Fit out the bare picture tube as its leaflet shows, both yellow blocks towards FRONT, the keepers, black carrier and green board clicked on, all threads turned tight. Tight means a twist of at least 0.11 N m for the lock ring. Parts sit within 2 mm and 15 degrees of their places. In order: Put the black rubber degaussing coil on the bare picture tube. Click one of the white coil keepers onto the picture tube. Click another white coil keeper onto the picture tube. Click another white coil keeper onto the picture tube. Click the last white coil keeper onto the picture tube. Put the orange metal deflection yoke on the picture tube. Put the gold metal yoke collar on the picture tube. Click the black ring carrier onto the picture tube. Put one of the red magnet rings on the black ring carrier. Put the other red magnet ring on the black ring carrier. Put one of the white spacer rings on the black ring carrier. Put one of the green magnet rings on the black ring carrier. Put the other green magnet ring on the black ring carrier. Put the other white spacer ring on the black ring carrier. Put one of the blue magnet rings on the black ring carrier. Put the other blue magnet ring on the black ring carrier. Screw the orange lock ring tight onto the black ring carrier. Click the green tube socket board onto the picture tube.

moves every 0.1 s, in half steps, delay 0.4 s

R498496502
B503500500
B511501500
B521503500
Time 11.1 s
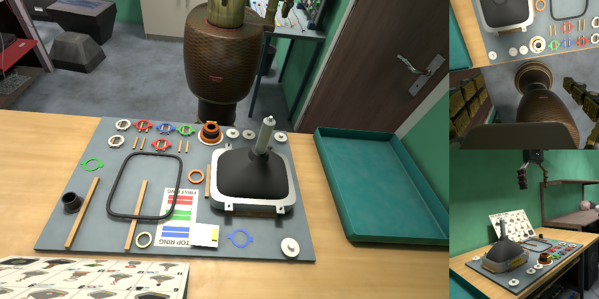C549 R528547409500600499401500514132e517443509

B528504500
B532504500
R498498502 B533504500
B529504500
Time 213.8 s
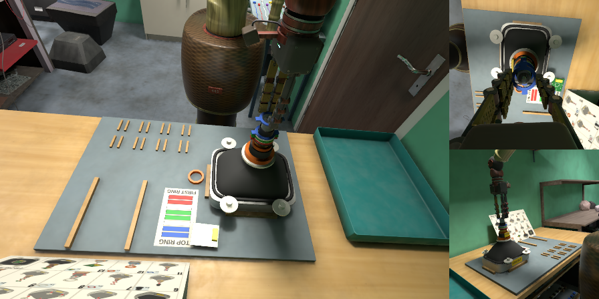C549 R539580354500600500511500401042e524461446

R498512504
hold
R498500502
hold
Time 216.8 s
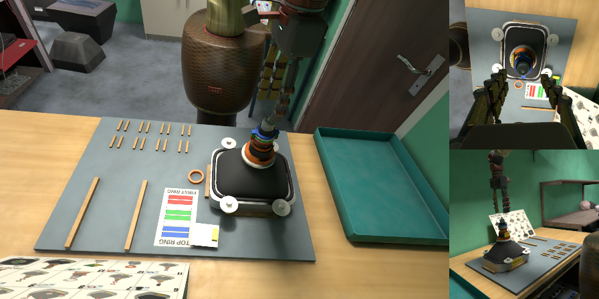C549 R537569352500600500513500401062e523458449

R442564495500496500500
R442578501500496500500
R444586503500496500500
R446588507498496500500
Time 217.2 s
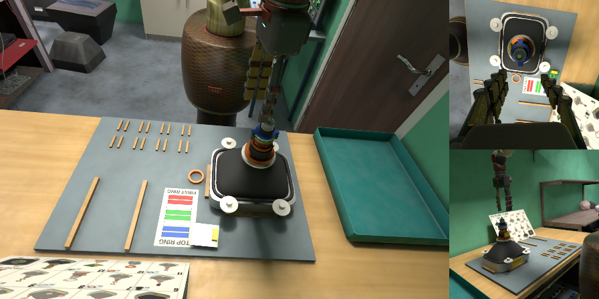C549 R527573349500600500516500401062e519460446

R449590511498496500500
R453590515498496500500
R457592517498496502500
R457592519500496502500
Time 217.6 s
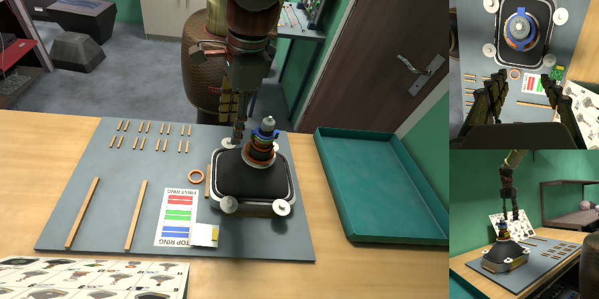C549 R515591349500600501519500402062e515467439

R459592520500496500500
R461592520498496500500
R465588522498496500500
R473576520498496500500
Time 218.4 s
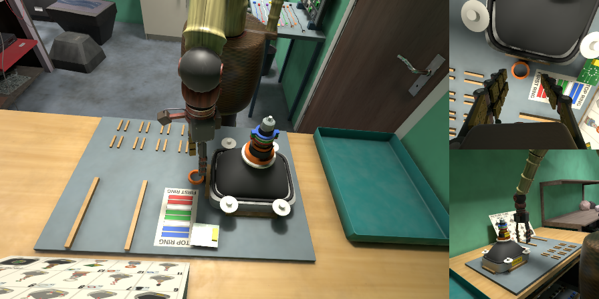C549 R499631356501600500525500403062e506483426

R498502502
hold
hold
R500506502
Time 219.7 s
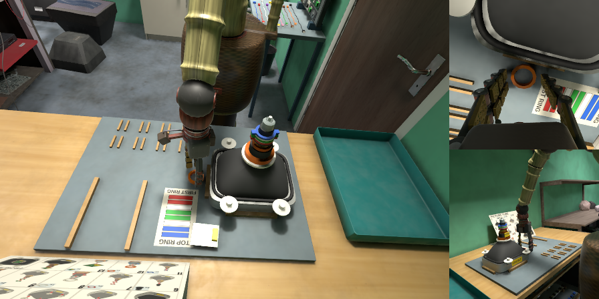C549 R498646357500600501528501404062e505493420

Re497500486
R498496502
hold
hold
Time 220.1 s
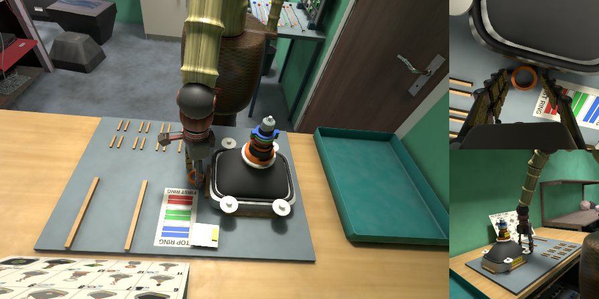C549 R498646357500600500528500404062e505493420

hold
hold
hold
hold
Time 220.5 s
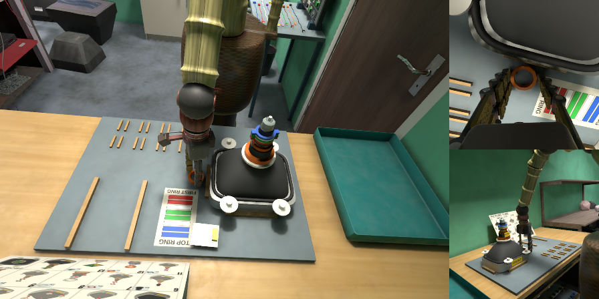C549 R498646357500600500528500404047e505492420

hold
R498484502500496500500
R498468502500492500500
R500444500498482498500
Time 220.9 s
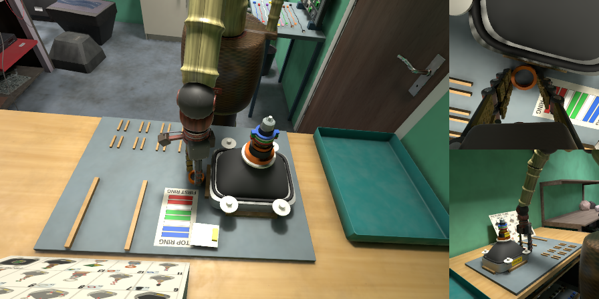C549 R498646357500600500528500404046e505492420

R500428500500474498500
R502410498500470500500
R504398498500468500500
R510390493500468500500
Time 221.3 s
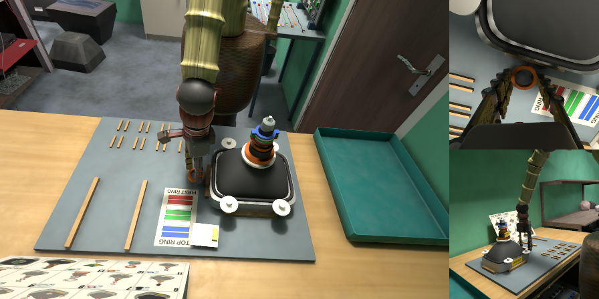C549 R498641357500600500534500406046e505488422

R512390491502468500500
R517390489502468500500
R521390487502468498500
R527392486500468498500
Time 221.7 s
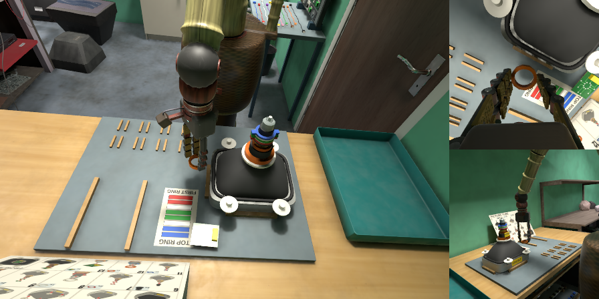C549 R499620356500600499555499416046e507476431

R533396486500468500500
R541400484500468500500
R551406483502468500500
R563414486502468498500
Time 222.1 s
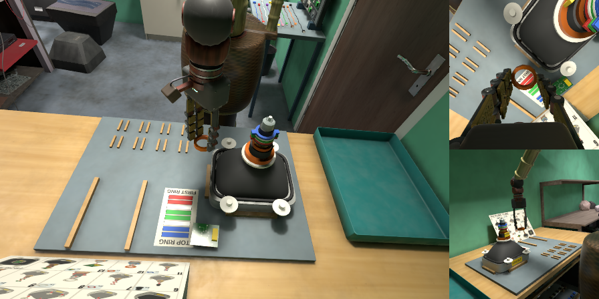C549 R504598353500600500573500432046e510467439

R576424492500468498500
R584444503500468498500
R587464511500468500500
R579490519500468498500
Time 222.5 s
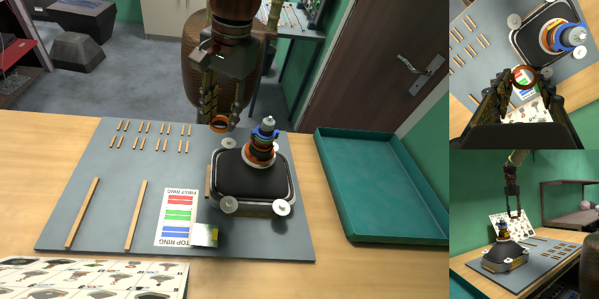C549 R515578349500600500587500451046e515461444

R563506522500470498500
R539518520500472498500
R519522513500476498500
R506526508
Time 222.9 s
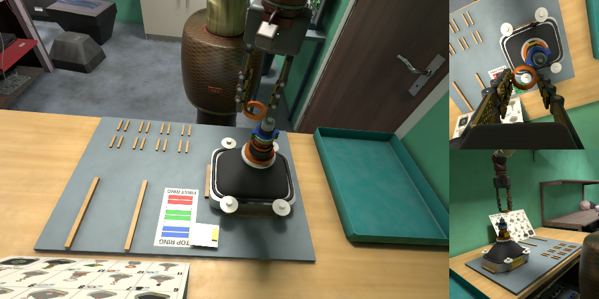C549 R533570351499600500596501473046e522459448

R500522504
R498512502500500500500
hold
hold
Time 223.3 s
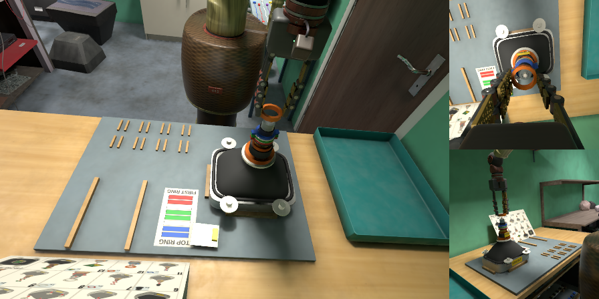C549 R539575354500600500599500489046e524460447

R498496504
hold
hold
R498510500
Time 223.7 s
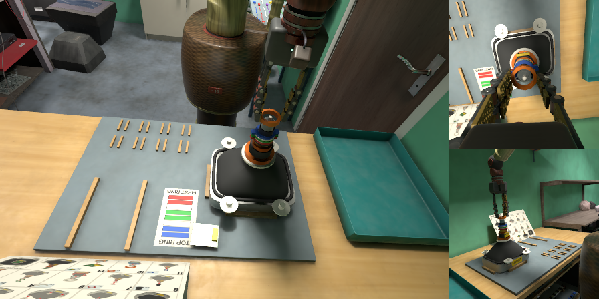C549 R539577353500600500599500489046e524460447

R498520500
R498524502
R498518502
R498514504
R498510504
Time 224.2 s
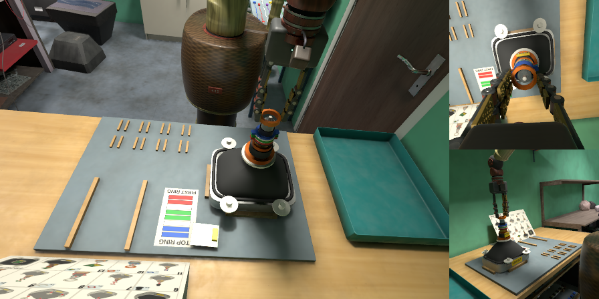C549 R539579353500600500599500489046e524461445

R498504502
R498500502
hold
hold
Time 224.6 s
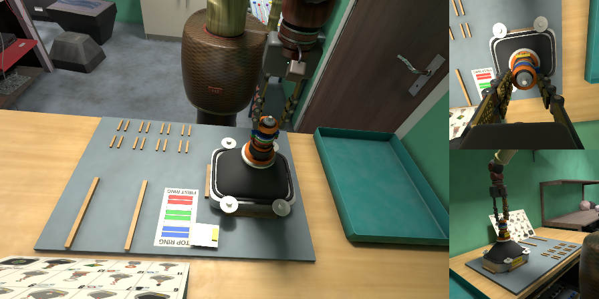C549 R539584353500600500599500489046e525462444

R498500502
R498502502
R498502502
R498498502500500500504
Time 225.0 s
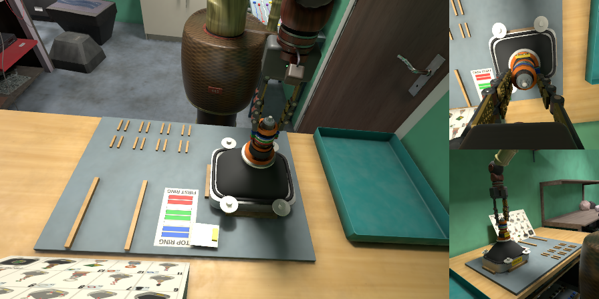C549 R539585353500600500599500489046e525463444

hold
hold
hold
hold
hold
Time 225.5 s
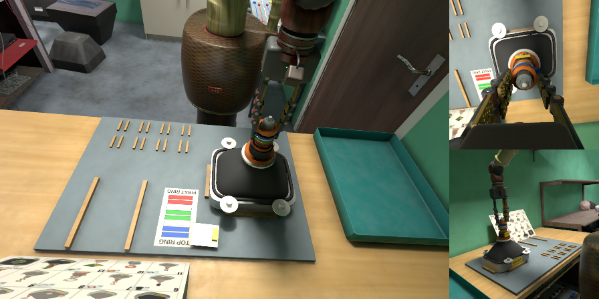C549 R539585353500600500599500489045e525463444

R496498502498542500500
R496498502498586500500
R496498502500604500500
R496498502500606500500
R498498504500606502500
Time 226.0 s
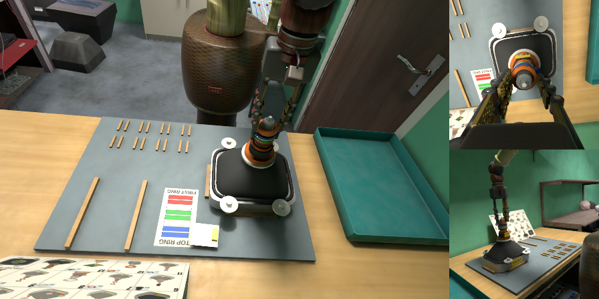C549 R539585353500600500598500478045e525463444

R498498504500606502500
R498498504500604502500
R498498504500604502500
R498498504500606502500
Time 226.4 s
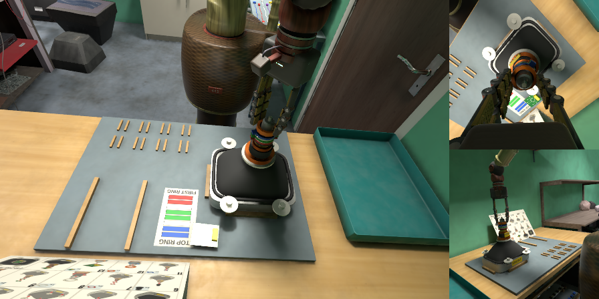C549 R539585354500600500554500416045e524463444

R498498504500606502500
R498498504500606502500
R498498502500606502500
R498498502500606502500
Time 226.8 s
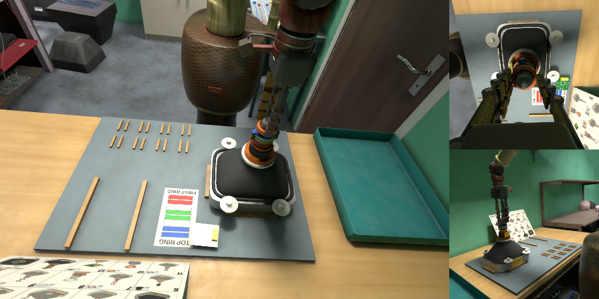C549 R539585354500600500480500402045e525463444

R498498502500606500500
R498498502500606500500
R498498502500604502500
R498498502500604502500
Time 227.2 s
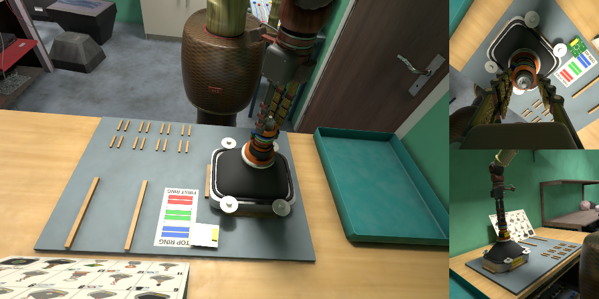C549 R539585354500600500417500445045e525463444

R498498502500606502500
R498498502500606502500
R498498502500606502500
R498498502500606502500
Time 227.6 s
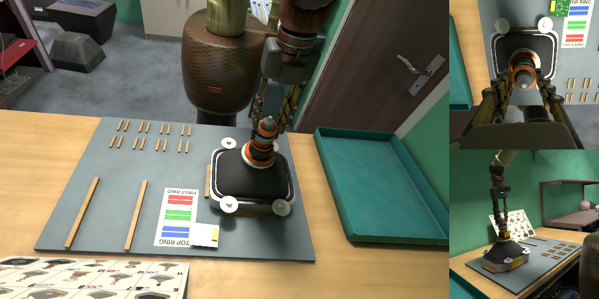C549 R540585354500600500402500518045e525463444

R498498500500606502500
R496498500502604500500
R496498500502604500500
R496498502500606502500
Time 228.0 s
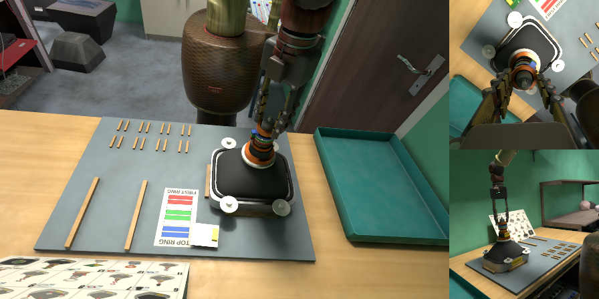C549 R540585354500600499443501582045e525463444

R496498502500606502500
R496498502500606502500
R496498502500606502500
R496498502500606500500
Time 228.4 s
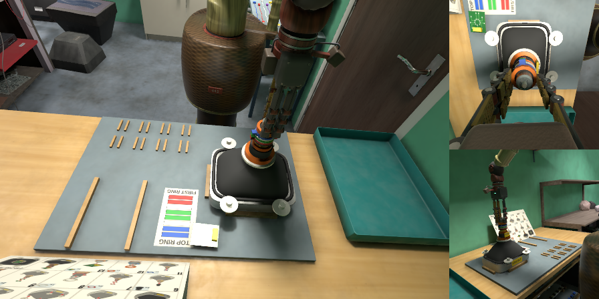C549 R540586354500600500517500599045e525463444

R496498502500598500513
R496498502502562500500
hold
R498498502500504500500
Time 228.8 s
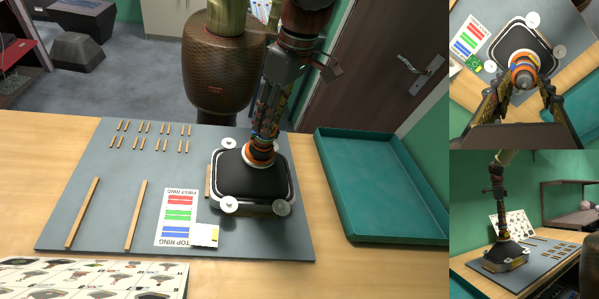C549 R540586353500600499581500558045e525463444

hold
hold
hold
hold
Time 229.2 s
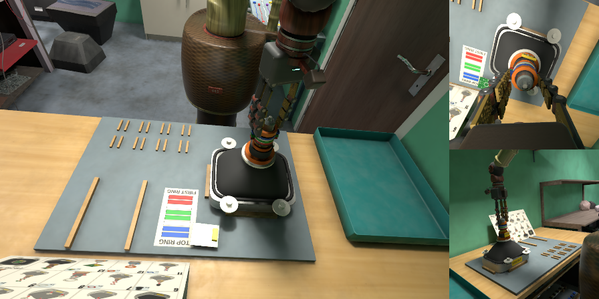C549 R539586353500600500594500533058e525464444

hold
R496496502500456500500
R496496504500412500500
R498496504500394498500
R498496504500394498500
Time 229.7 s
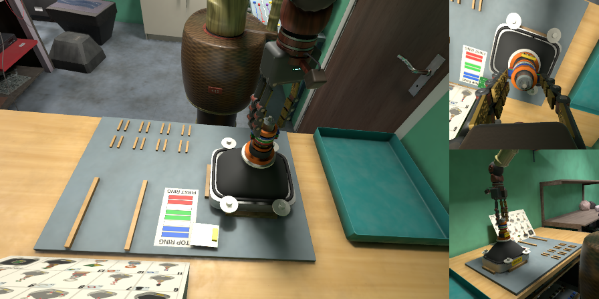C549 R540586353500600500594500533058e525463444

R498496502500394498500
R498496502500394500500
R498496502500394500500
R498496504500394498500
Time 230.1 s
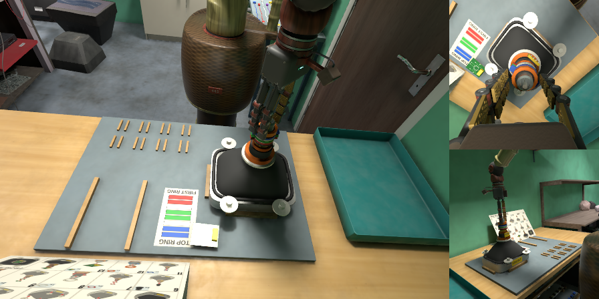C549 R539586353500600500559500581058e525463444

R498496504500394498500
R496496504500394500500
R496498502500394500500
R498498502500394498500
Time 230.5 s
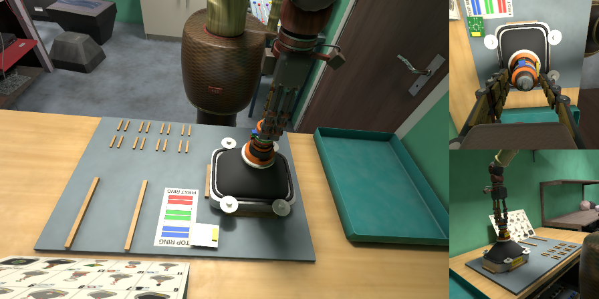C549 R539586353500600500484500599058e525463444

R498496502500394498500
R498496502500394500500
R498496502500394500500
R498496502500394498500
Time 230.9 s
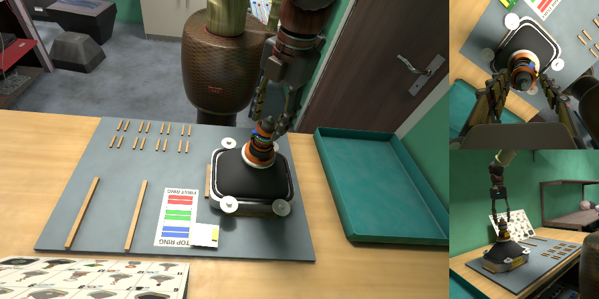C549 R539586354500600500419500559058e525463444

R498496502500394498500
R498496502500394498500
R498496502498394500500
R498498502498394500500
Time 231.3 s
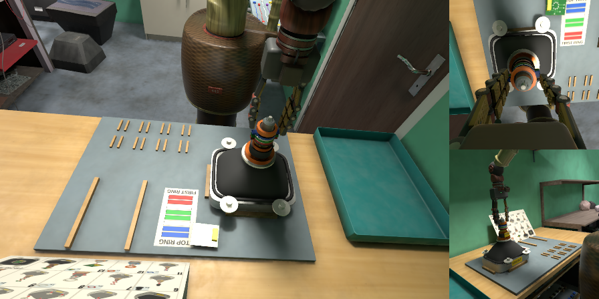C549 R539586353500600500401500485058e525463444

R500498504500394500500
R500496504500400500500
R498496502500436498500
hold
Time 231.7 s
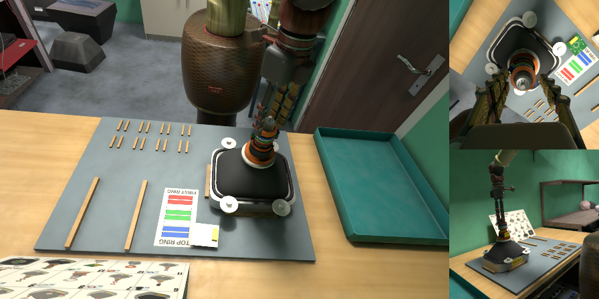C549 R539586353500600500440500420058e525463444

R498496502500498500500
R498496504500500500480
hold
hold
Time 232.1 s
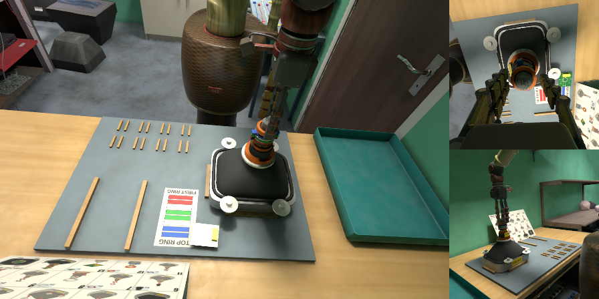C549 R539586353500600500494500400058e525463444

R498496502
hold
hold
hold
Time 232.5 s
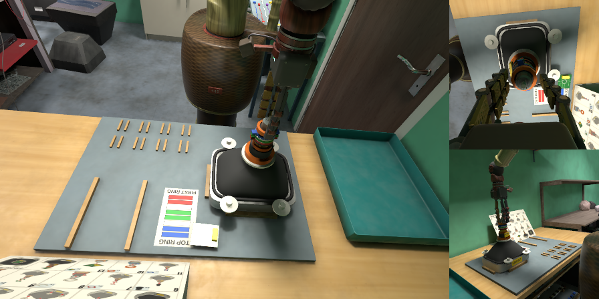C549 R539586354500600500494500400057e525463444

hold
hold
hold
hold
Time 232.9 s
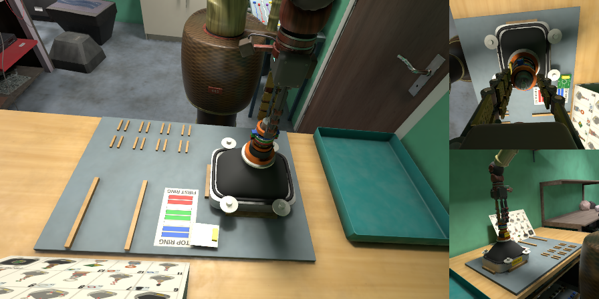C549 R539586353500600500494500400047e525463444

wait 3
R498498504500544500500
R498498504500588500500
R498498504500606502500
R498498504500606502500
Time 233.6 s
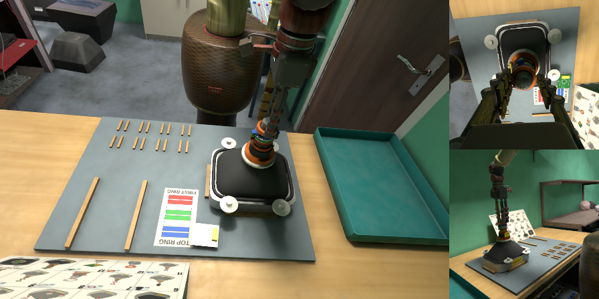C549 R539586353500600500494500400047e525463444

R498498504500606500500
R498498504500606500500
R498498504500606500500
R498498504500606500500
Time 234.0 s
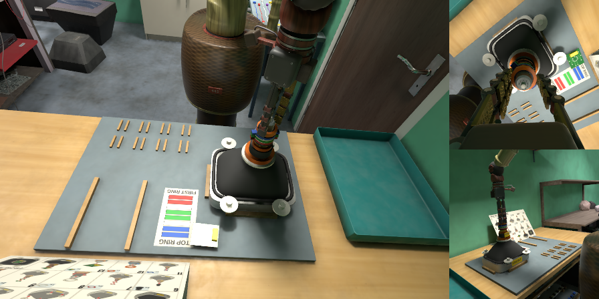C549 R539586354500600500431500428047e525463444

R498498504500606500500
R498498504500606500500
R498498504500606500500
R498498502500606502500
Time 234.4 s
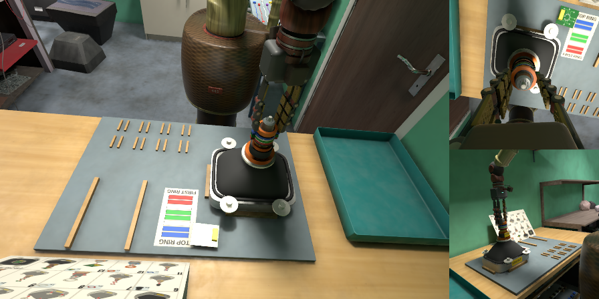C549 R539586354500600500400500497047e525463444

R498498502500606502500
R498498504500606500500
R498498504500606500500
R498498504500608502500
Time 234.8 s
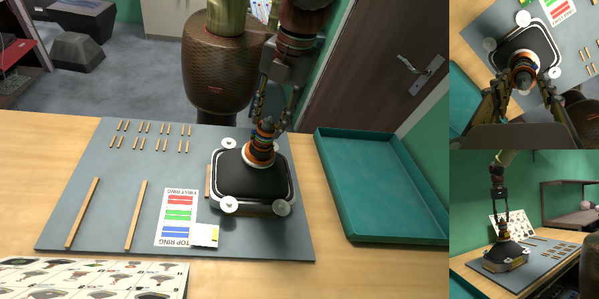C549 R539586354500600500427500568047e525463444

R498498504500608502500
R496498504500606500500
R496498504500606500500
R496498504500606502500
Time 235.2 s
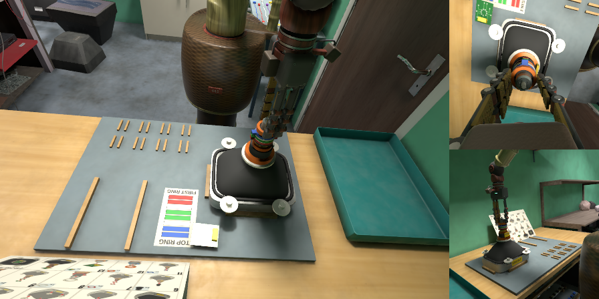C549 R540586354500600500497500600047e525463444

R498498504502606502500
R498498504502598500511
R496498504500562500500
R496496504500524500500
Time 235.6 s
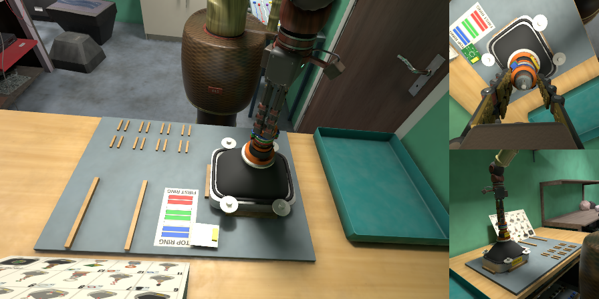C549 R540586354500600499568500573047e525463445

R498496504
hold
hold
hold
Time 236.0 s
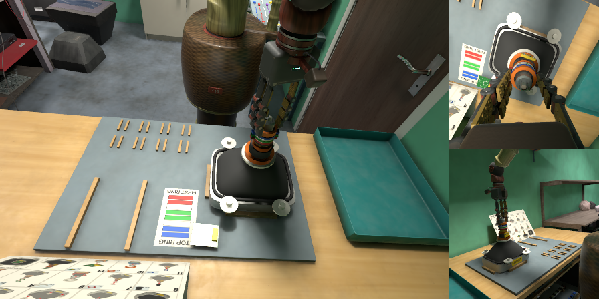C549 R539586354500600500594500534053e525463445

hold
R498496502500456500500
R498496502500414500500
R498496502500394500500
R498496504500394500500
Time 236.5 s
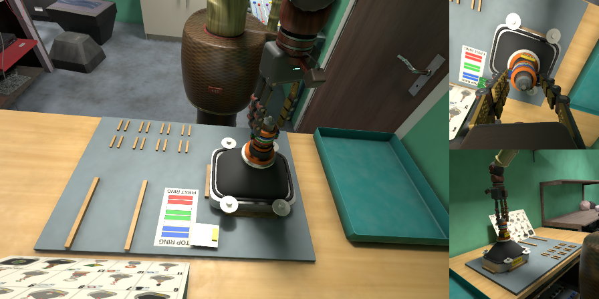C549 R540586354500600500594500534058e525463444

R496498504500394498500
R496498504500394498500
R496496502500394498500
R498496502500394500500
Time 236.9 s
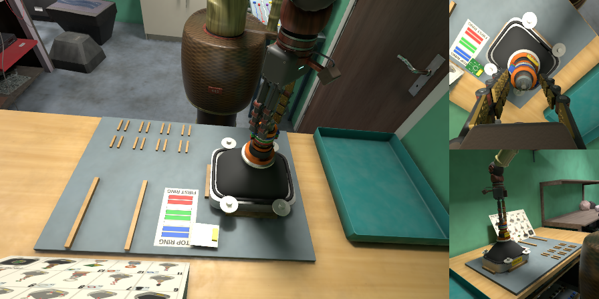C549 R540586354500600500558500581058e525464444

R498496502500394500500
R498496502500394498500
R498496502500394498500
R498496502500394500500
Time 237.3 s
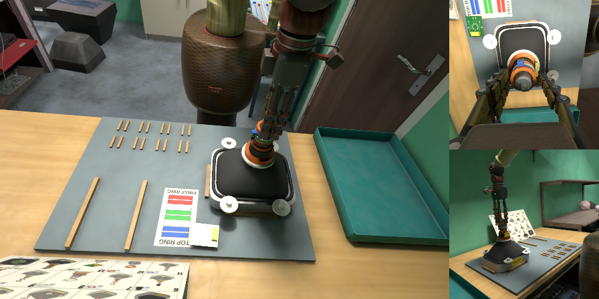C549 R539586354500600500485500599058e525464444

R498496502498394500500
R498496502500394498500
R498496502500394498500
R498496502500394500500
